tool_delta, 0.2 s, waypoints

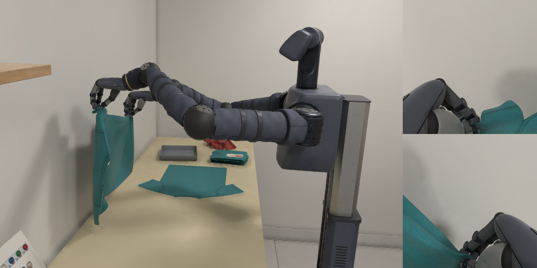R -299 326 1610, -50 86 9, -85 -50 15, 0, tips 15 38 124, 22 51 126, 4 50 126, -12 47 122, -27 49 109. L -346 239 1315, -49 87 9, 85 50 -15, 0, tips 15 -37 125, 20 -51 126, 5 -49 126, -12 -47 122, -28 -49 109. Base. Camera 726, 1 24 97, 100 -3 0

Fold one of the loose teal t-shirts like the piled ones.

R498456504501500500500t504529486i497481491m501491495r500501500l499501500 L501545504500500500500t504467484i499520491m500509495r500499500l501499500
